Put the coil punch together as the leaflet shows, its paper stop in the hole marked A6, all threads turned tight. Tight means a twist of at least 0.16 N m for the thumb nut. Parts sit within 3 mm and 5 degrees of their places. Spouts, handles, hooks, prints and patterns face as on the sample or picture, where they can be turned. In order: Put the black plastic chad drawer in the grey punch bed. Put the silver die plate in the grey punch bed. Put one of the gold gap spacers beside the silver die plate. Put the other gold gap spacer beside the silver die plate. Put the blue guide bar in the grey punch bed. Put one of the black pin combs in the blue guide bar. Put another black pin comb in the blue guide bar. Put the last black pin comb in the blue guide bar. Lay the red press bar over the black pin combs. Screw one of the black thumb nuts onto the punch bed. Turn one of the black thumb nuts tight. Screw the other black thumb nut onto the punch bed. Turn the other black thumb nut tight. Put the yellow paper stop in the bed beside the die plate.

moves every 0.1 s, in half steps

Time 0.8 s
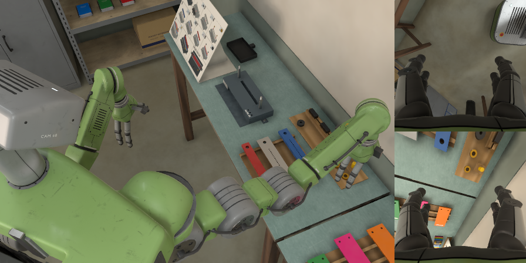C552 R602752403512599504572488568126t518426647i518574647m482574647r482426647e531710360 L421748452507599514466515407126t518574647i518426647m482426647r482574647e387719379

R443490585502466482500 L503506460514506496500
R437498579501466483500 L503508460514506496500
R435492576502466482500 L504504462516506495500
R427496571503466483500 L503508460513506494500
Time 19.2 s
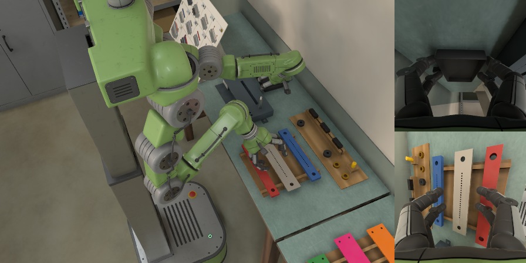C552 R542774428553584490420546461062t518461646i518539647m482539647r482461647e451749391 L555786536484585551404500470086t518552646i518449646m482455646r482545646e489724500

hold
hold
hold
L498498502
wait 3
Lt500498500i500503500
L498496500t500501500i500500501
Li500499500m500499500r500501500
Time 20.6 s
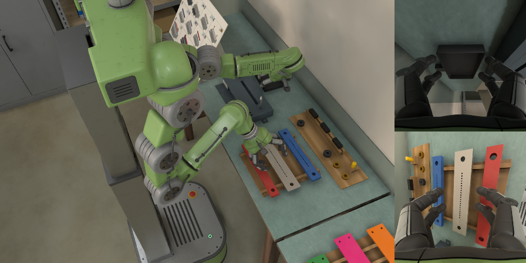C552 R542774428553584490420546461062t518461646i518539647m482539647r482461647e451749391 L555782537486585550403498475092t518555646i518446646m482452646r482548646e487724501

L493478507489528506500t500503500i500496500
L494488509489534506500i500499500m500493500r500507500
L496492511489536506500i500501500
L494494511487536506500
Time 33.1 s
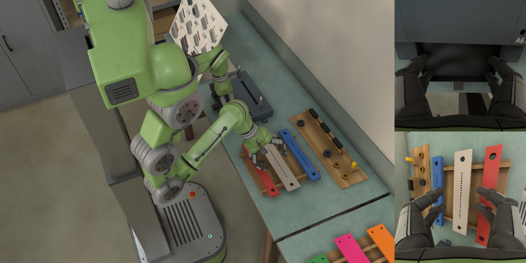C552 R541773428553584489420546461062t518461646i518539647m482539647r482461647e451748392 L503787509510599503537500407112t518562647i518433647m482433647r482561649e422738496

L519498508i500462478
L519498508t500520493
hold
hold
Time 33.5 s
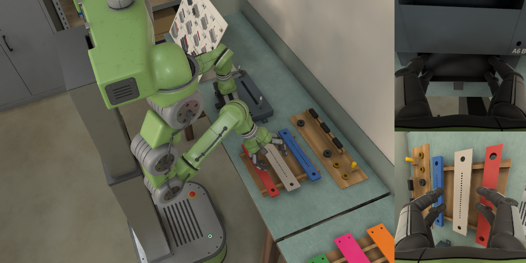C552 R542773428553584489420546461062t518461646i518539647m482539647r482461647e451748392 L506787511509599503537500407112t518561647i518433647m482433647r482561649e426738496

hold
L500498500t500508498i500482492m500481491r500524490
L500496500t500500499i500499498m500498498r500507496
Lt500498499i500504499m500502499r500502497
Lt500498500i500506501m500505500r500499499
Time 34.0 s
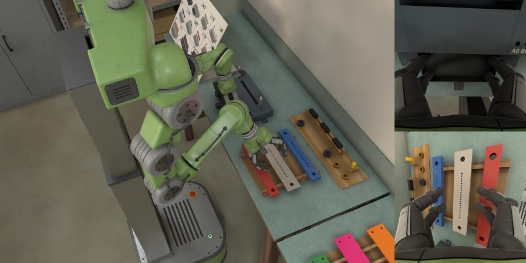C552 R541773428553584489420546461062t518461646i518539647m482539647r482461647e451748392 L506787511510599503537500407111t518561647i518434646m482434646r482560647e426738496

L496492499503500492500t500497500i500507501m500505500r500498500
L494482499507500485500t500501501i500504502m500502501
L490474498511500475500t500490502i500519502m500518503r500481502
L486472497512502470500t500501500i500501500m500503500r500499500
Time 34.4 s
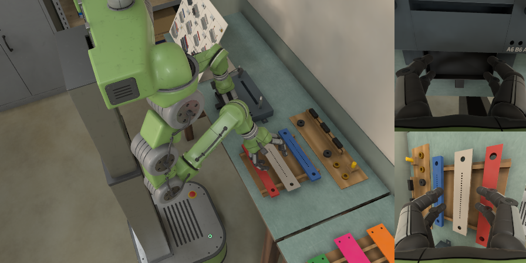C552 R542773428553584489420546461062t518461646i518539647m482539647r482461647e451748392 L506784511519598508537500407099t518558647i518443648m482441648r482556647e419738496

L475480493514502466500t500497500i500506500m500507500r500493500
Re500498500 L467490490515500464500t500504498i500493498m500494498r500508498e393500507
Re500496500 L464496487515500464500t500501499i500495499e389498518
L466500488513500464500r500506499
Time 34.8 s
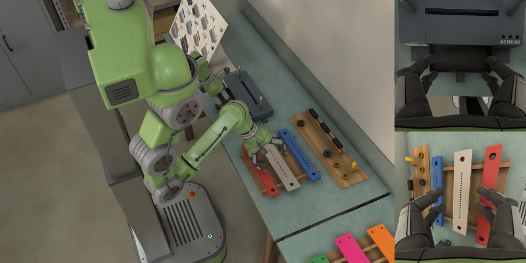C552 R541773428553584489420546461062t518461646i518539647m482539647r482461647e451748391 L501780509543589517536501407098t518558646i518444647m482444647r482556647e398738497

L473510491513500464500t500501500
L485520495515500464500
L494522497514500466500
L504518499512500468500
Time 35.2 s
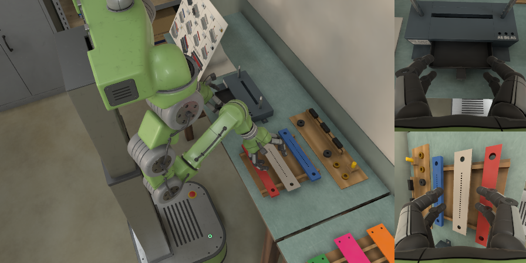C552 R541773428553584489420546461062t518461646i518539647m482539647r482461647e451748391 L498783508563573525536501407101t518559646i518442647m482442646r482558646e383733509

L517510505509500473500
L533504510506500481500
L546500516504500487500
L551500519504500491500
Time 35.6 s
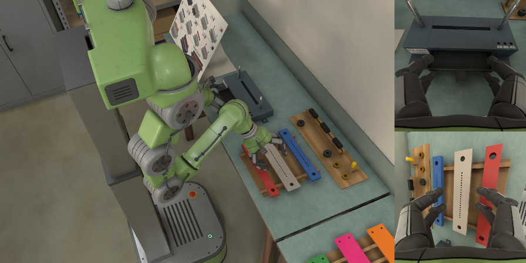C552 R541773428553584489420546461062t518461646i518539647m482539647r482461647e451748391 L502784510573563528536500407101t518559646i518442647m482442646r482558646e384734509

L547498519503500494500
L540498515503500496500
L530500512
L521500510
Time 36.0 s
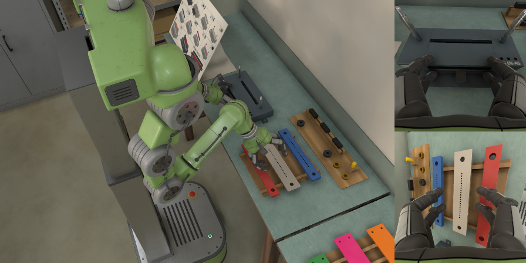C552 R541773428553584489420546461062t518461646i518539647m482539647r482461647e451748391 L512784513575559529536500407101t518559646i518442647m482442646r482558646e389739501

L511498504
hold
L502500500
hold
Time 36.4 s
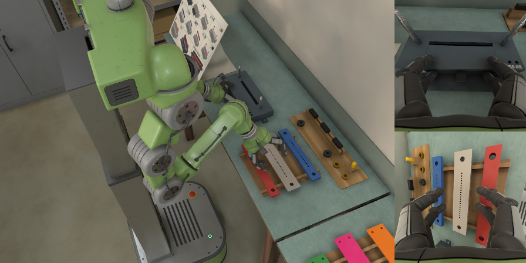C552 R541773428553584489420546461062t518461646i518539647m482539647r482461647e451748391 L514784514575559529536500407101t518559646i518442647m482442646r482559646e390739500

hold
R504504501501500506500 L484488497500498500500r500500501
R508508503503500515500 L464476496500494500500
R511512506506500525500 L446474508500482500500
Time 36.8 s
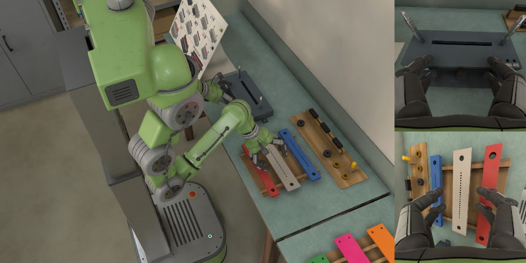C552 R542774428549586490418542462062t518461646i518539647m482539647r482461647e452748394 L510781513575559531538500407101t518559646i518442647m482442646r482559647e387737503

R513514506506500532500 L437478525498470500500e471480550
R517516507506500534500 L433478535498464500500e478488553
R517518507508500536500 L432478538500460502500e486488556
R517518507507500538500 L432478538500460502500e496488556
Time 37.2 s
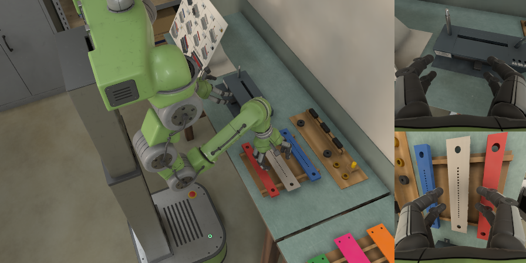C552 R544778430527596494410524463062t518461646i518539647m482539647r482461647e464749403 L496777520566560546558499418101t518559646i518442647m482442646r482559647e382733513

R517516507508500536500 L432478538500460502500
R515520507506500534500 L432478538500460502500
R513522504507500528500 L432478538500458502500
R508526503505500517500e529490507 L432478538502458502500
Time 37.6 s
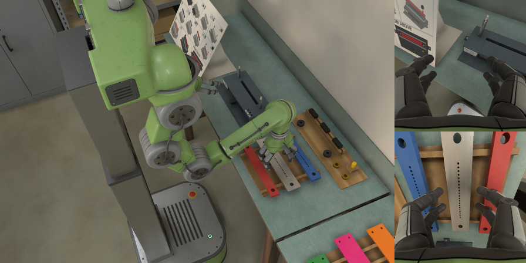C552 R547783432503600499407503464062t518461646i518539647m482539647r482461647e476746408 L482772528550561561578499437101t518559646i518442647m482442646r482559647e381730522

R502528500503500509500e510500502 L432478538502460502500
R498520500500500502500e498502500 L434480537500462502500
R498508498 L439484532500464502500
L453486524500472502500
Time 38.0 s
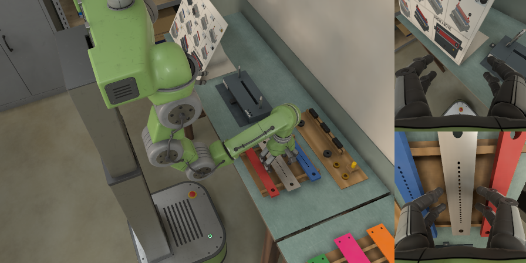C552 R547787432499600500407499464062t518461646i518539647m482539647r482461647e478745408 L470769535534562571590499457101t518559646i518442647m482442646r482559647e378726523

L469490517500482500500
L484494509502490500500
hold
hold
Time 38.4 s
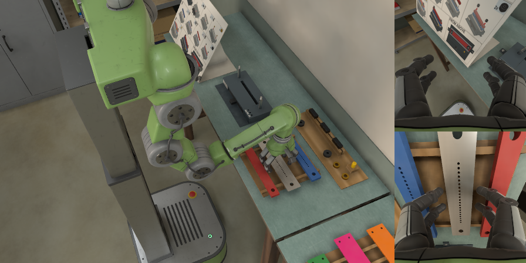C552 R547786432500600500407500464062t518461646i518539647m482539647r482461647e477745408 L464767538525562575595500468101t518559646i518442647m482442646r482559647e377725521

hold
hold
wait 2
L500500498
hold
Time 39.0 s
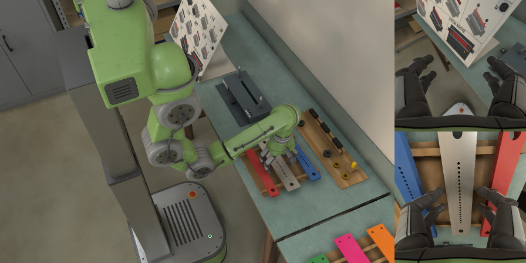C552 R547786432500600500407500464062t518461646i518539647m482539647r482461647e477745408 L464767538525561575595500468101t518559646i518442647m482442646r482559647e377725521

hold
hold
Rt500506500i500494500m500494500r500506500
Rt500511500i500489500m500489500r500511500
Rt500512500i500488500m500488500r500512500
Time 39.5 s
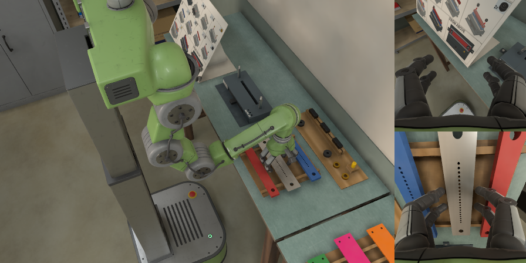C552 R547786432500600500407500464052t518466647i518534647m482534647r482466647e477745408 L464767538525561575595500468101t518559646i518442647m482442646r482559647e377725521

Rt500504499i500494499m500494499r500506499
Rt500512497i500483495m500483495r500518495
Rt500521493i500470489m500470489r500531489
Rt500525491i500465486m500465486r500536486
Ri500466487m500466487
R498488502t500524492
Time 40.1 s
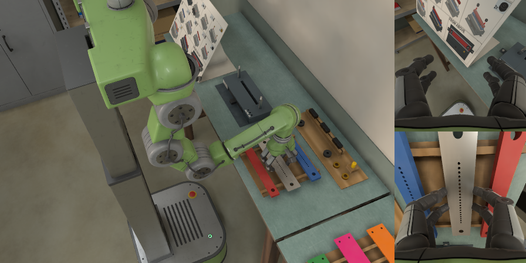C552 R547787432500600500407500464044t518470646i518530646m482530646r482470646e477746408 L464767538525561575595500468101t518559646i518442647m482442646r482559647e377725521

R497466504
R497440518
R493422539
R487416563 L498500500
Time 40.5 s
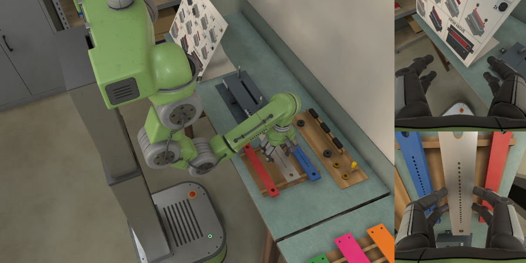C552 R546777436500600500407500464044t518470646i518530646m482530646r482470646e479741409 L464767538525561575595500468101t518559646i518442647m482442646r482559647e377725521

R483424580
R479440592
R478454600
R477464602
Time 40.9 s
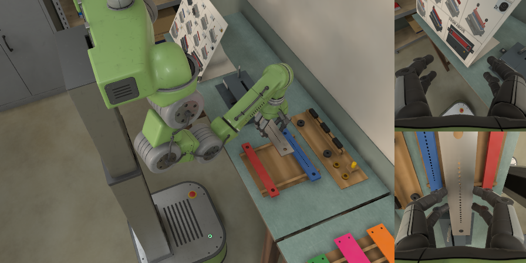C552 R542764457500600499407500464044t518470646i518530646m482530646r482470646e483730415 L464767538525561575595500468101t518559646i518442647m482442646r482559647e377725521

R479470606
R479476606
R476482608
R476488608
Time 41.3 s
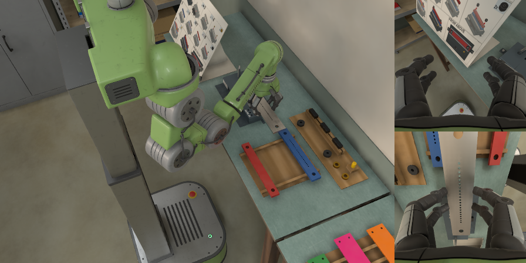C552 R537761479500600499407499464044t518470646i518530646m482530646r482470646e488726425 L464767539525562575595500468101t518559646i518442647m482442646r482559647e378725521

R477490606
R479492606
R479494606
R479496604
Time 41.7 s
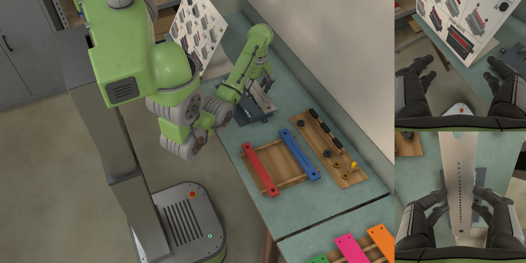C552 R533761499500600499407499464044t518470646i518530646m482530646r482470646e493725440 L464767539525562575595500468101t518559646i518442647m482442646r482559647e378725521

R477500602
R480502586
R487504563
R493504537
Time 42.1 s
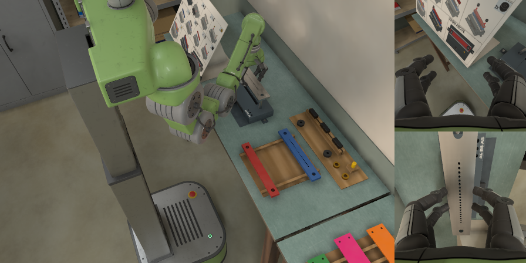C552 R529763518500600499407499464044t518470646i518530646m482530646r482470646e495724453 L464767539525562575595500468101t518559646i518442647m482442646r482559647e378725521

R497502516
R499498504
R500496498
hold
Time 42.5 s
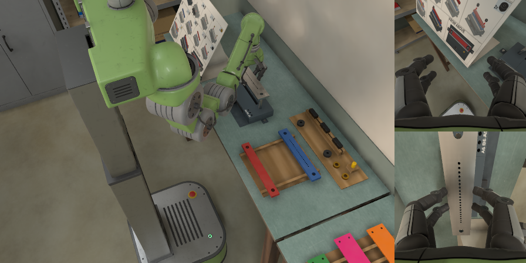C552 R529764520500600500407500464044t518470646i518530646m482530646r482470646e495724455 L464767539525562575595500468101t518559646i518442647m482442646r482559647e378725521

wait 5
R499494496
hold
hold
hold
R499498496
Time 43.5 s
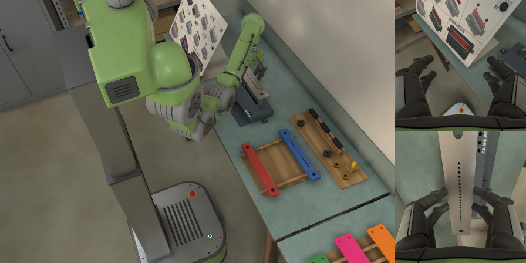C552 R529764520500600500407500464044t518470646i518530646m482530646r482470646e495725455 L464767539525562575595500468101t518559646i518442647m482442646r482559647e378725521

R499504496
R499510496
R498508498
hold
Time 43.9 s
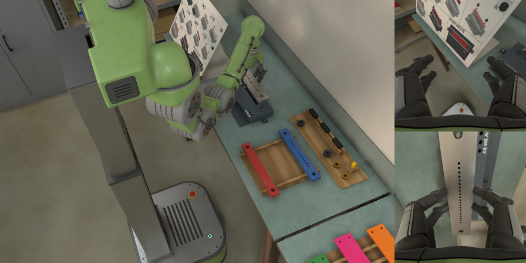C552 R529766519500600500407500464044t518470646i518530646m482530646r482470646e495726454 L464767539525562575595500468101t518559646i518442647m482442646r482559647e378725521

R498496498
hold
hold
R498504498
R498516498
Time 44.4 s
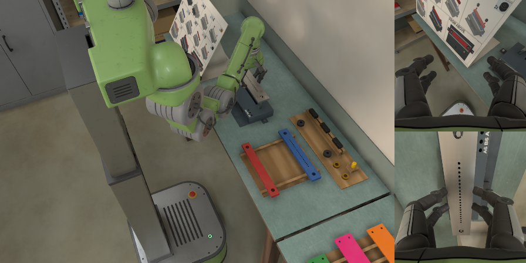C552 R529768519500600500407500464044t518470646i518530646m482530646r482470646e495727454 L464767539525562575595500468101t518559646i518442647m482442646r482559647e378725521

R498528498
R501532496
R501540496
R501542496
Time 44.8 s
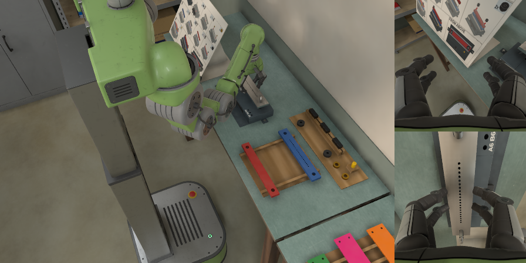C552 R529776520500600500407500464044t518470646i518530646m482530646r482470646e494730453 L464767539525562575595500468101t518559646i518442647m482442646r482559647e378725521

R499536496
R499524496
R499510496
hold
